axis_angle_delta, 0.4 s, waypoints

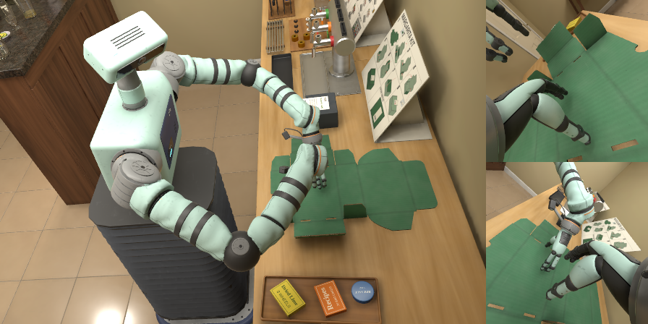R 504 -56 154, 0 5 -100, 26 97 5, 66, tips 13 1 106, 18 78 106, 3 83 106. L 503 47 30, 0 0 -100, -25 97 0, 80, tips 13 7 104, 18 -86 105, 4 -86 105. Base. Camera 490 -917 1116, -15 69 -71, 98 4 -18

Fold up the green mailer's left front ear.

right position: -0.3 4.8 -4.9; rotation: -1.00 0.06 0.01 2.5; gripper: 7.4; thumb: 0.0 -0.5 -0.1; index: 0.0 0.5 -0.1; middle: 0.0 0.0 -0.1
left position: -1.5 1.3 7.4; rotation: -0.98 -0.15 0.10 1.1; gripper: 8.0; thumb: 0.0 0.0 0.0; index: 0.0 0.0 0.0; middle: 0.0 0.0 0.0
base: 0.0 0.0 0.0
